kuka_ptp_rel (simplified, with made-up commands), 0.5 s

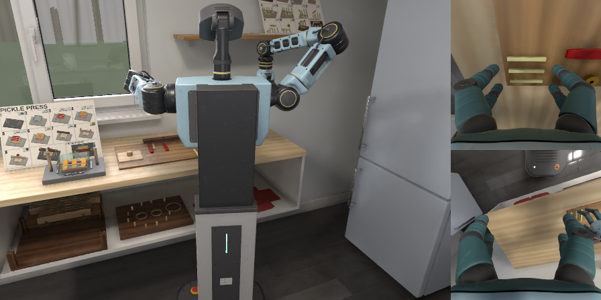R joints -6 136 28 126 -42 76 134, 348 -219 317, 0 0 -100, 0 100 0, 112, tips 19 -66 131, 19 66 131, -19 66 131, -19 -66 131. L joints 96 28 -115 99 -88 64 86, 453 79 60, 1 -5 -100, 96 28 0, 82, tips 19 49 131, 19 -49 131, -19 -49 131, -19 49 131. Torso joints 747. Base. Camera -1078 95 656, 92 -9 -38, -9 -100 1

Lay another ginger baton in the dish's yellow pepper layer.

R: PTP_REL {A1 -0.04, A2 0.05, A3 0.04, A4 -0.03, A5 0.02, A6 -0.01, A7 0.01}
L: PTP_REL {A1 -0.07, A2 0.25, A3 -0.05, A4 -0.10, A5 -0.02, A6 -0.06, A7 -0.34}
L: GRIP(82.2)
